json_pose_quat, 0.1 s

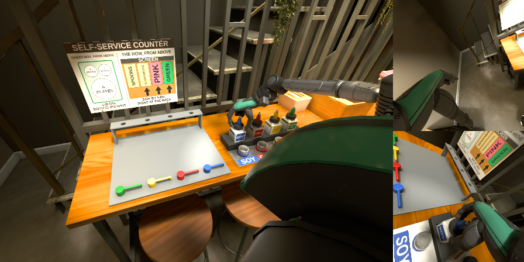R 362 -621 112, -1 -1 -100, 97 26 -1, 48, tips 15 15 124, 24 78 125, 6 78 125, -10 40 66, -21 39 59. L 325 375 537, 0 0 -100, -100 0 0, 96, tips 15 12 123, 21 -106 124, 4 -106 125, -13 -107 122, -28 -104 102. Base. Head -45 36. Camera 66 -62 523, 57 -57 -59, -71 -71 1
{"right": {"position": [0.362, -0.621, 0.112], "rotation": [0.001, -0.608, -0.794, 0.006], "gripper": 0.048, "thumb": [0.015, 0.015, 0.124], "index": [0.024, 0.078, 0.125], "middle": [0.006, 0.078, 0.125], "ring": [-0.010, 0.040, 0.066], "little": [-0.021, 0.039, 0.059]}, "left": {"position": [0.325, 0.375, 0.537], "rotation": [0.000, 0.707, -0.708, -0.001], "gripper": 0.096, "thumb": [0.015, 0.012, 0.123], "index": [0.021, -0.106, 0.124], "middle": [0.004, -0.106, 0.125], "ring": [-0.013, -0.107, 0.122], "little": [-0.028, -0.104, 0.102]}, "base": [0.000, 0.000, 0.000], "head": [-0.785, 0.627]}

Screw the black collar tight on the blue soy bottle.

{"right": {"position": [0.363, -0.620, 0.113], "rotation": [-0.001, -0.468, -0.884, 0.002], "gripper": 0.038, "thumb": [0.015, 0.020, 0.124], "index": [0.024, 0.073, 0.125], "middle": [0.006, 0.073, 0.125], "ring": [-0.010, 0.040, 0.065]}}
